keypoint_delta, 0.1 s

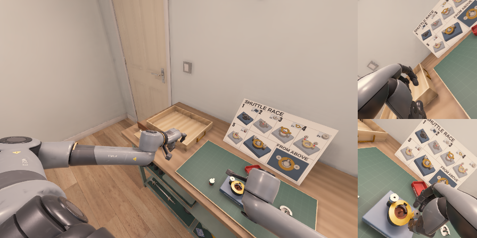R 288 563 298, -2 100 0, 66 1 75, 30, tips 17 24 124, 26 70 124, 6 70 124, -13 40 67. L -9 514 504, 12 94 33, -64 32 -69, 20, tips 17 -21 108, 26 -72 109, 6 -44 75, -13 -40 66. Camera 1440, 0 57 82, 100 0 0

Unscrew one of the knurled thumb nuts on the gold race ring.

R499501501504500511500500485t500506500i499493500m500492500r500500500 L500500500497501497503498503t500500500i500500500m500500500r500500500
